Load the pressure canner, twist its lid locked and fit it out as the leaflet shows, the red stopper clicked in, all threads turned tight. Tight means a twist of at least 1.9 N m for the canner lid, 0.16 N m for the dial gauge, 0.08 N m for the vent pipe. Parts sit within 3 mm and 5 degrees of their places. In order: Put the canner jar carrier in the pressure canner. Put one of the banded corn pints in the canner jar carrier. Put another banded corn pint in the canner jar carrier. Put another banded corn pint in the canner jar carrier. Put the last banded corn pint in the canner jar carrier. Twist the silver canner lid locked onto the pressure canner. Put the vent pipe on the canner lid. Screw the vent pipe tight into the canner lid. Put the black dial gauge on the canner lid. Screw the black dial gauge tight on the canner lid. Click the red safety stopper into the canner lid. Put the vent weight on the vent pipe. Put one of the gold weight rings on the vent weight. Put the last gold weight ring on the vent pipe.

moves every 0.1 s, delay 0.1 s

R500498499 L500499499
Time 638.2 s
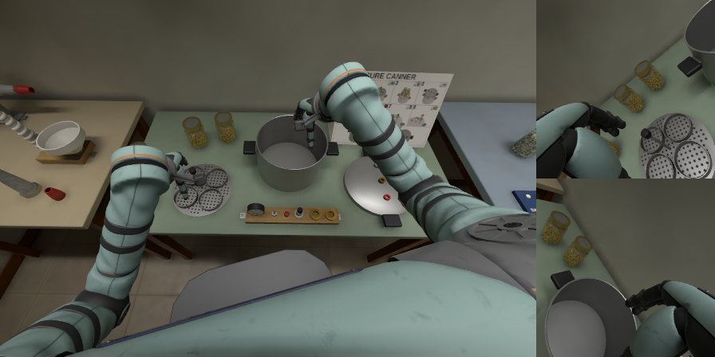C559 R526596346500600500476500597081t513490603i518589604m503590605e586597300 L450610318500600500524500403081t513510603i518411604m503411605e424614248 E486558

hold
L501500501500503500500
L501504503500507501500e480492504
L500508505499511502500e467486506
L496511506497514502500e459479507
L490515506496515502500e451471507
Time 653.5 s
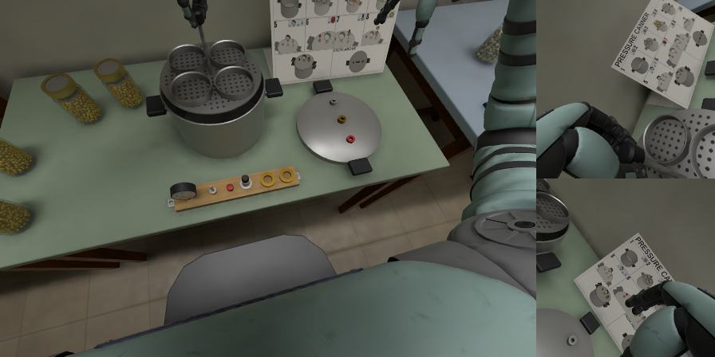C567 R565559351500600500460500592081t513490603i518589604m503590605e609570296 L472558357500600500472500404014t512474604i517445605m503448603e409527286 E486558

L500505498
L500514497
L499528497
L498542497
L499549498
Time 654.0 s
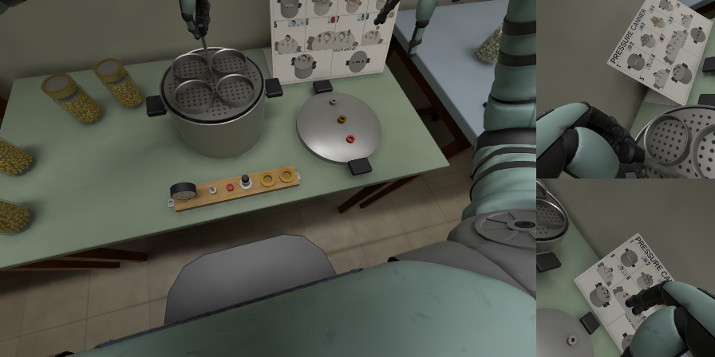C567 R565559351500600500460500592081t513490603i518589604m503590605e609570296 L472566356500600500472500404014t512474604i517445605m503448603e408531286 E486558

L500551498
L500550498
L499548498t502483495i500515495
L499537498
L499524498
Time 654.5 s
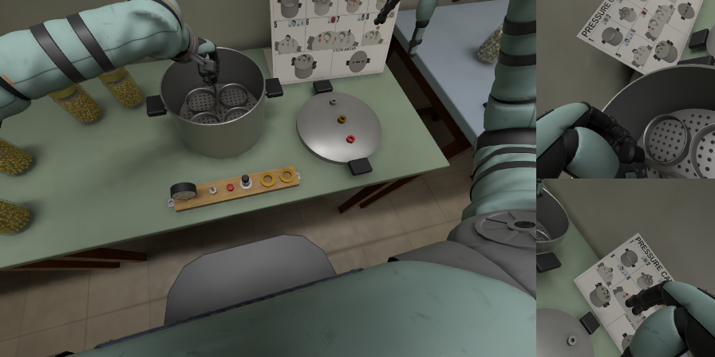C567 R565559351500600500460500592081t513490603i518589604m503590605e609570296 L472595356500600500472500404014t512474604i517445605m503448603e408548285 E486558

L499513499
L500506499
L500501498
hold
hold
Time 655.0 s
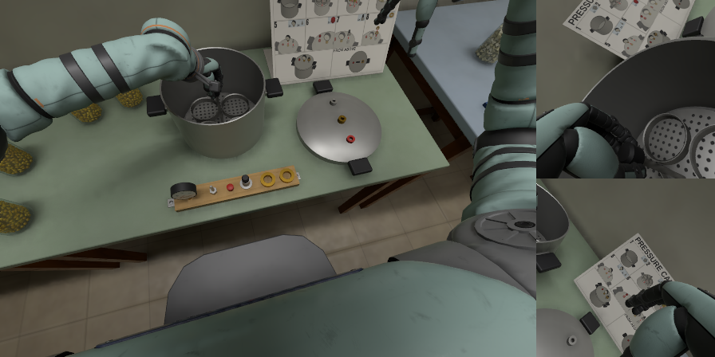C567 R565559351500600500460500592081t513490603i518589604m503590605e609570296 L472603356500600500472501404014t512474604i518446605m503448603e408553285 E486558

hold
L499500499t501491497i499507498m500502499
Lt499500500i500501500m500501500
Lt500501500i500499500m500499500
Lt500501500i500498500m500498500
Lt500501500i500498500m500497500
Lt500502500i500497500m500497500
Lt501508500i500494500m500493501
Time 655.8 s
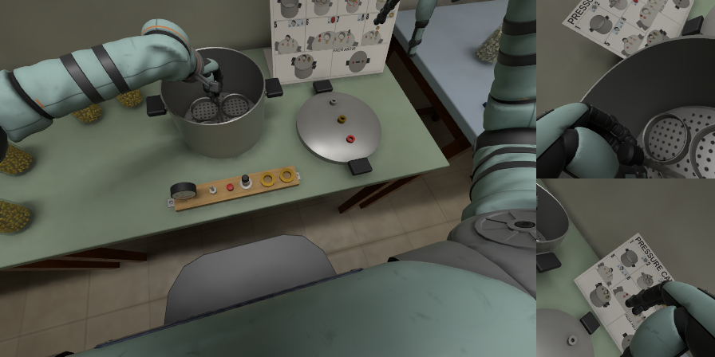C567 R565559351500600500460500592081t513490603i518589604m503590605e609570296 L472604356500600500472500404019t511476605i518444605m503447603e408553285 E486558

Lt501507500i500495500
Lt501505500m500495502
hold
Lm501498501 E502498
Li499500500 E517486
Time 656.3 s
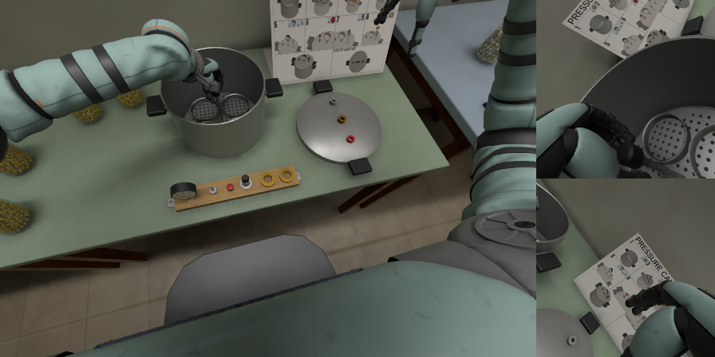C567 R565559351500600500460500592081t513490603i518589604m503590605e609570296 L472604356500600500472500404032t512483605i518438606m503439605e408553285 E486557

E539466
E556451
E553453
hold
hold
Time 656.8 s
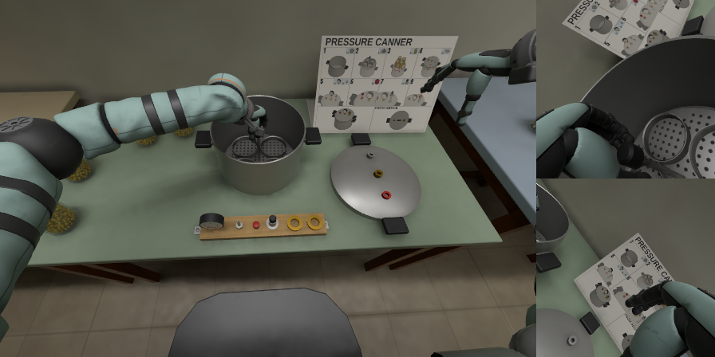C557 R589562331500600500480500598081t513490603i518589604m503590605e620573268 L499607356500600500452500412033t512483605i517438605m504438605e422556300 E498547

hold
hold
hold
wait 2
L499491499
L497482499500499500500
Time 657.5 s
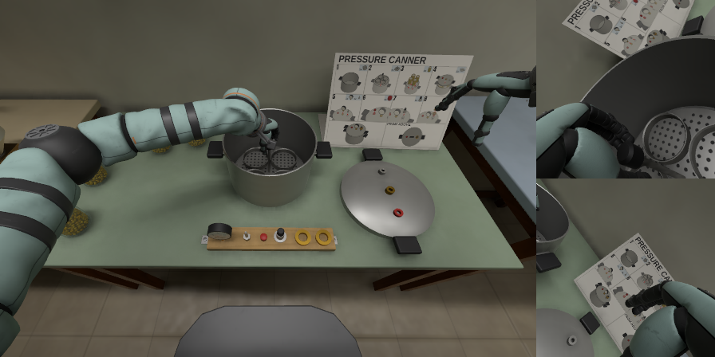C555 R592563328500600500483500599081t513490603i518589604m503590605e621574263 L503607355500600500450500414033t512483605i517438605m504438605e424557302 E500545

L491470498500498500500
L483462498500498500500t501502500i500498500m500498500
L469466498500496500500t500508500i500492500m500492500
L457476497500494500500t500513500i500487500m500487500
L450488497500493500500t500517500i500483500m500483500
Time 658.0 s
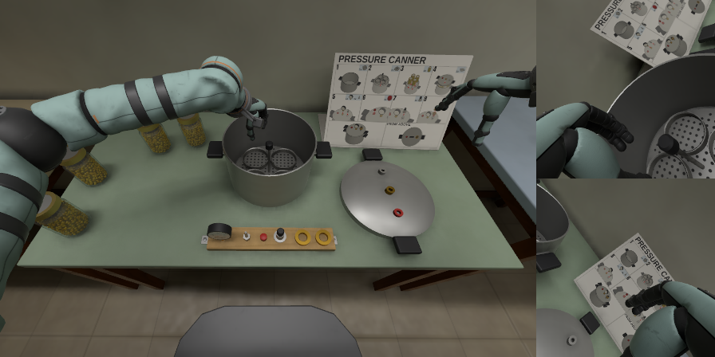C555 R592563328500600500483500599081t513490603i518589604m503590605e621574263 L493591355500600501454501411041t512487605i517434606m504434606e417548301 E500545

L447498498500493500500t500518500i500482500m500482500e465493482
L447501498499493500500t500516498i500485498m500484499
L447502497499493500500
L447502497500493501500i500496499m500495500
L447502497500492501500
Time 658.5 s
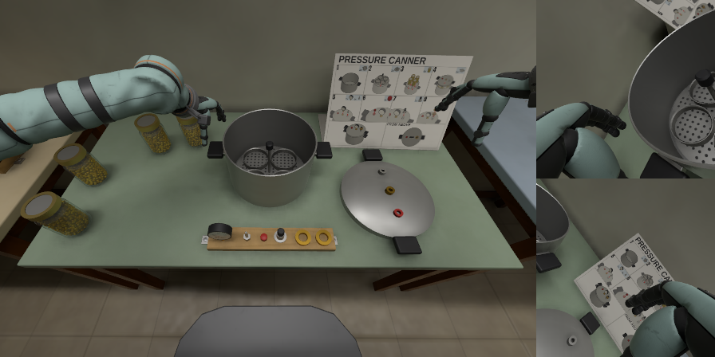C555 R592563328500600500483500599081t513490603i518589604m503590605e621574263 L464591355501600501467501406081t512509604i518412604m504411605e397544290 E500545

L448502497500492500500
L448502497500493500500
L448502497499493501500
L448502497499493501500
L448502498500493500500
